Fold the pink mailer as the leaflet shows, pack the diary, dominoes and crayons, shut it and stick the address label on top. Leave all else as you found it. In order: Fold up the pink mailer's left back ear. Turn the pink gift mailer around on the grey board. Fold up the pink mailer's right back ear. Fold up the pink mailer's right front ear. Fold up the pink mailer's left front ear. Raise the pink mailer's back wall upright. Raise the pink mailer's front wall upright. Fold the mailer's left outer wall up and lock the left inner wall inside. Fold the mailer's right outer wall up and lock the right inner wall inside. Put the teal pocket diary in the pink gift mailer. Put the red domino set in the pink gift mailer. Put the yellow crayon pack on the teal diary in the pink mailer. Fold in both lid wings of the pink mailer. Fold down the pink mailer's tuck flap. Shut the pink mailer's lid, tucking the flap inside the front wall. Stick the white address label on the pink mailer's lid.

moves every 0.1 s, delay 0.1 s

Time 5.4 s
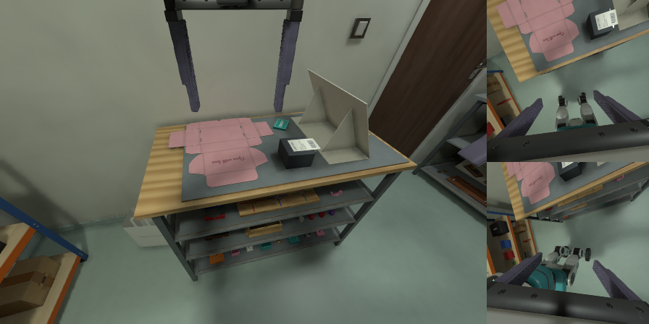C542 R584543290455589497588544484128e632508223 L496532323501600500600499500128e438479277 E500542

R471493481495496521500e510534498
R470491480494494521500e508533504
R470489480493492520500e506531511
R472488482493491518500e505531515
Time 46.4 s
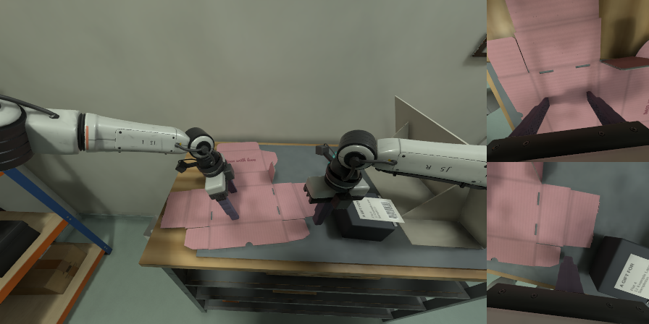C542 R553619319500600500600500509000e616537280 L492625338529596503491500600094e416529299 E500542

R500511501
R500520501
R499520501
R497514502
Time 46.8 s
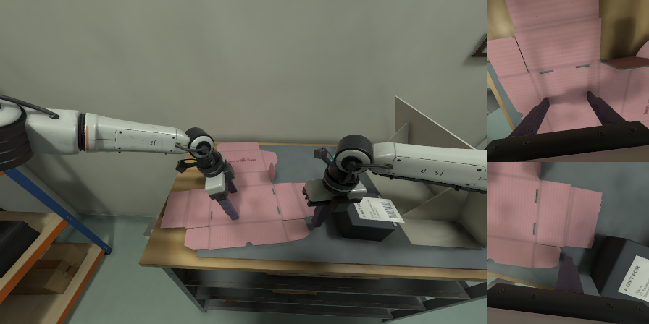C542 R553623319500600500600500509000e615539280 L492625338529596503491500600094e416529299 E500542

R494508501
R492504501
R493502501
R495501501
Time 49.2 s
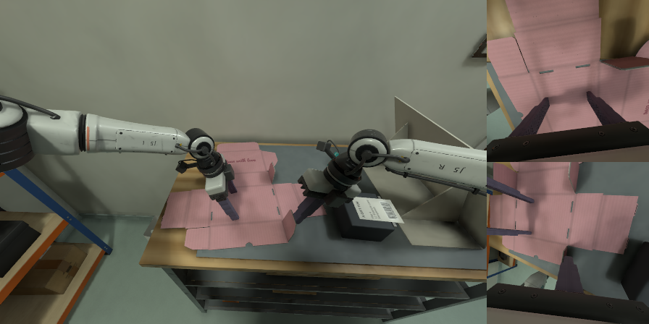C542 R535614317467594497594534509000e619540276 L492625338529596503491500600094e416529299 E500542

R474508500
R477514500
R481517500
R485519500
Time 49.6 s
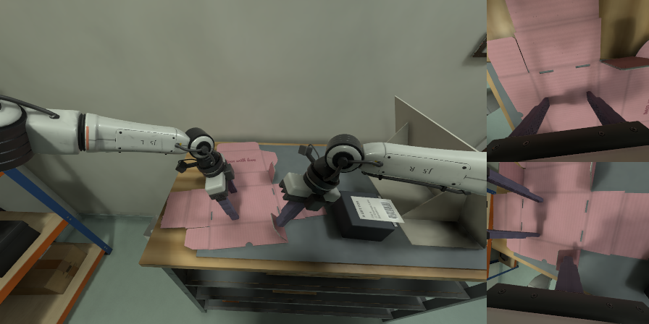C542 R524617316466594497594534509000e613542283 L492625338529596503491500600094e416529299 E500542

R488519500
R493515501
R498511501
hold
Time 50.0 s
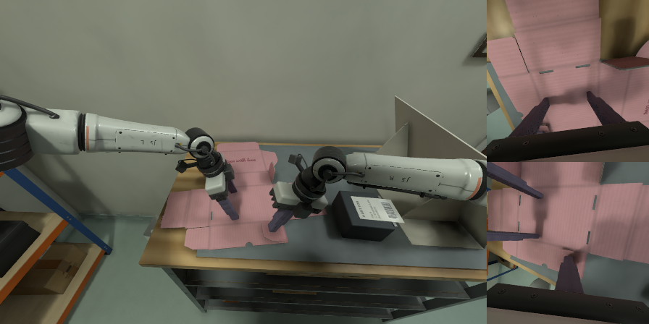C542 R520624316466594497594534509000e609546286 L492625338529596503491500600094e416529299 E500542

R500503501
R501495502
R503485502
R505477502
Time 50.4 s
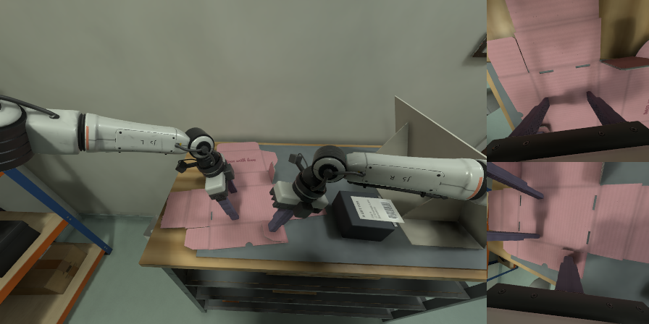C542 R520622316466594497594534509000e609545286 L492625338529596503491500600094e416529299 E500542

R507476502
R505485502
hold
hold
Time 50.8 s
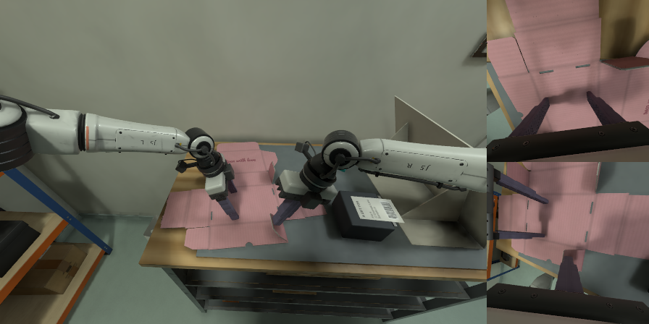C542 R522614316466594498594534509000e611542284 L492625338529596503491500600094e416529299 E500542

hold
hold
hold
R500502502
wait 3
R496500514494516499500e491495508
R492498527488533498500e484493514 L498513500500500500460
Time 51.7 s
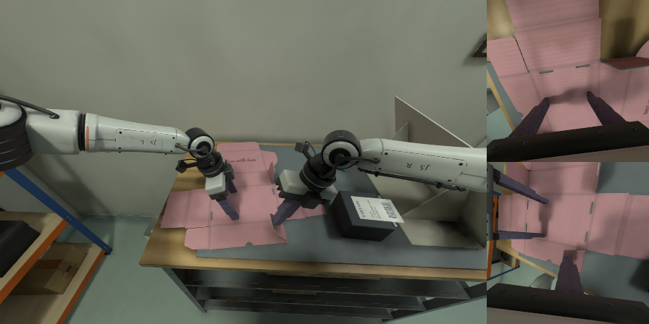C542 R522614316466594497594534509000e611542284 L492625338529596503491500600094e416529299 E500542

R490496532487539498500 L491499499500500500460
R490497530487539498540 L481484497500503501460
R489499527487540498540 L470478494503517503460
R489503523487540498540 L461483491505532505460
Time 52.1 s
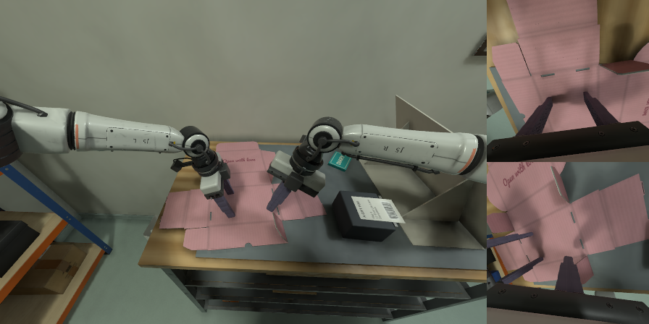C542 R518612327468595497584527454000e603539289 L488622337529596502493500600068e412527296 E500542

R488510520488539498540 L457493490505539506460e478496489
R487516518488539497540 L456496489505541507460e479495488
R486521515487540497540 L458497484505541507460e479495487
R486521512488537498540 L463497479505541507461e481493487
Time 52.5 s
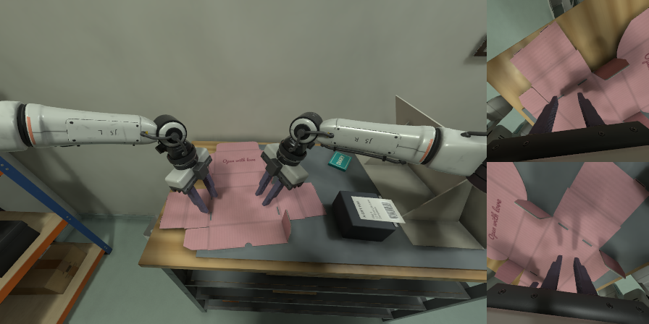C542 R513616337470595497544511411039e594540295 L470617332520598497545494589039e401524291 E500542

R492514507493523499537 L471497471505540507500
R498506503 L478497465505539507500
R500507500 L483498464504536507500
R500512500501500500500 L487498469503531506500
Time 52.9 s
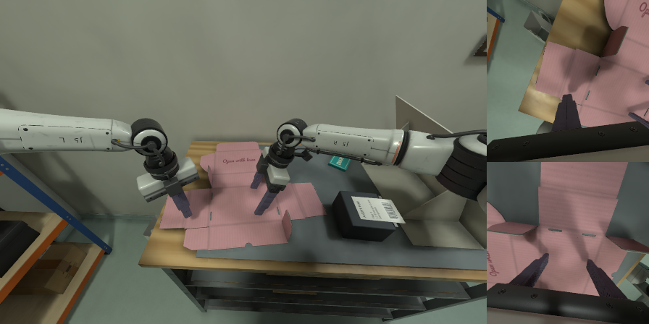C542 R509622340471596496509499400095e587543298 L457616320508600497588495547000e392521285 E500542

R500515500 L491498476502524504500
R500514500 L494499484502516503500
R501514499 L496501492500508502500
hold
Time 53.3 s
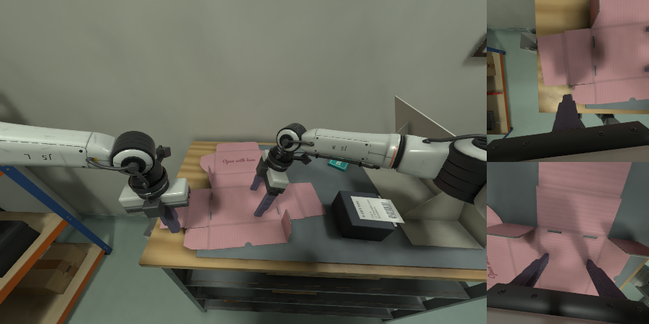C542 R509625341470595497509500400095e587545298 L452615310500600501599500511000e388520282 E500542

L500501501499500500500
hold
hold
L500501502
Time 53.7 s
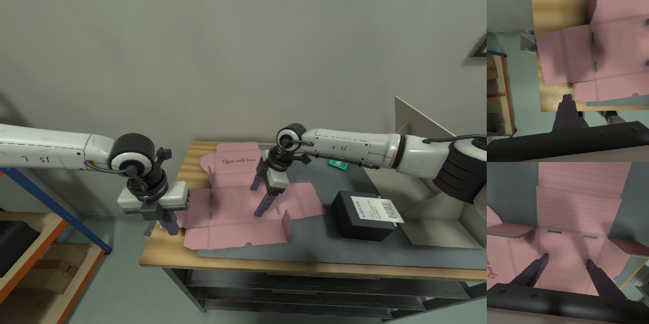C542 R509625341470596497509500400095e587545298 L452615309500600500600500509000e388520282 E500542

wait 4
L500501502
hold
L500502502
hold
